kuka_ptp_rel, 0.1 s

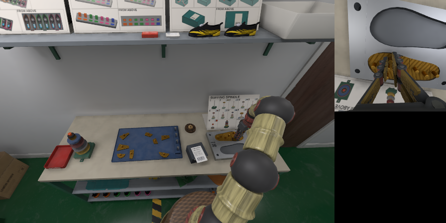R joints 52 40 25 72 0 43 -53, 448 -541 63, 0 0 -100, 0 100 0, 10. Torso joints 257. Base. Camera 55 159 951, 67 -21 -72, -30 -95 0

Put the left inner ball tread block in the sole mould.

PTP_REL {A1 0.00, A2 0.07, A3 0.05, A4 0.00, A5 0.00, A6 -0.11, A7 0.00}
GRIP(6.8)
